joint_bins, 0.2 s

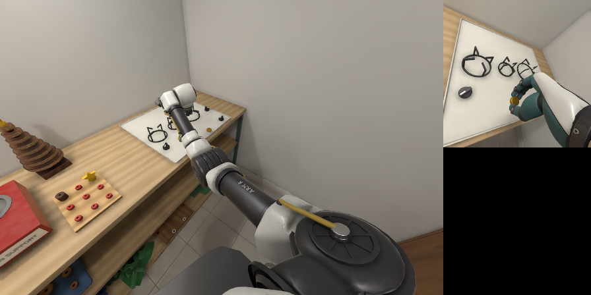R joints 64 3 51 -7 -75 13, 723 -284 148, 0 0 -100, 96 -26 0, 16, tips 15 31 124, 24 61 125, 7 62 125, -10 43 56, -22 42 51. Torso joints 308. Base. Head -36 41. Camera 92 -55 611, 57 -43 -70, -58 -81 3

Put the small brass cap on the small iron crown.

128 128 127 127 128 128 3 128 128 128 128 128 128 128 128 128 128 128 128 128 128 128 128 131 137 137 128 128
